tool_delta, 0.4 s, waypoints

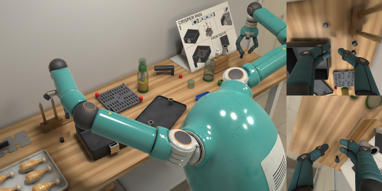R 538 927 1534, -2 100 0, -95 -2 32, 28, tips 0 -23 146, 12 22 147, -12 22 147. L -346 949 1069, 0 100 -1, -48 1 88, 18, tips 0 18 146, 12 -17 146, -12 -17 146. Base. Camera 1068, -1 63 78, 100 2 0

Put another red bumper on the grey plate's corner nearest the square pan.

R398411583500499501501t500500500i500500500m500500500 L500500499500500500499t500500500i500500500 B500500500
